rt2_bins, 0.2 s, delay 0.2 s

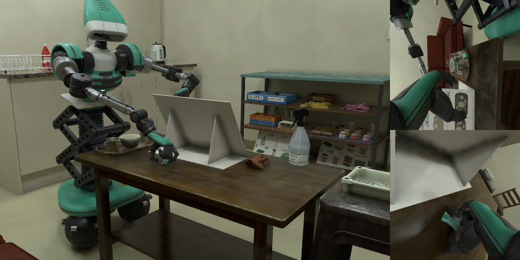R 766 -206 623, 9 -15 -98, 87 49 1, 26, tips 16 18 107, 16 75 107, 6 44 74, -10 40 66, -22 39 60. L 529 166 761, 56 -37 -74, 56 83 0, 70, tips 15 -4 125, 24 -89 126, 6 -89 126, -10 -40 66, -22 -39 59. Base. Camera 1784 -1238 1092, -62 75 -22, 77 63 0

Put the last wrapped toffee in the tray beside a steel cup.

0 128 128 127 128 128 128 185 128 128 128 128 128 128 128 128 128 128 128 128 128 128 128 128 128 128 128 128 128 68 128 128 128 128 128 128 128 128 128 128 128 128 128 128 128 128 128 128
